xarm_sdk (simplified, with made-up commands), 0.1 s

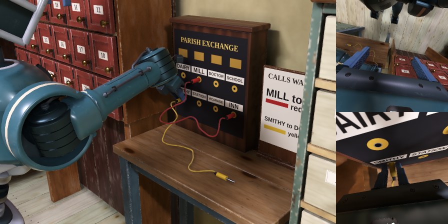R 654 49 133, 62 1 -78, 2 -100 0, 23. L 259 126 508, 0 0 -100, 0 100 0, 110. Base. Camera -221 -896 594, 61 70 -37, 75 -66 -3
right.set_servo_cartesian([654.4, 48.8, 132.9, -179.8, -38.6, 1.0])
right.set_gripper_position(177)
left.set_servo_cartesian([259.4, 126.1, 508.3, -180.0, 0.0, -180.0])
left.set_gripper_position(850)
base.move(0.0, 0.0, 0.0)

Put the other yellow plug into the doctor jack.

right.set_servo_cartesian([640.9, 47.1, 137.9, -180.2, -38.9, -0.2])
right.set_gripper_position(275)
